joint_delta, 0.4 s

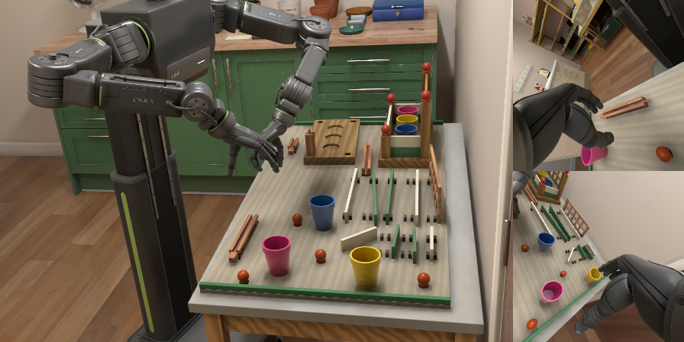R joints 110 75 -123 114 91 -38 -4, 481 -280 319, 0 0 -100, 77 64 0, 81, tips 13 -10 103, 18 89 104, 3 90 105, -11 90 102, -24 88 86. L joints 70 30 -100 105 -81 47 101, 368 -27 197, 20 -21 -96, 73 68 0, 42, tips 12 -12 104, 19 -66 105, 5 -67 106, -8 -34 55, -18 -33 50. Torso joints 850. Base. Camera 1195 -1332 910, -50 75 -43, 85 51 -10

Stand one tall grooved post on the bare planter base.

R500500500500500500501500 L404387505395494464286500t500500500i500500500m500500500r500500500l500500500 B500500500
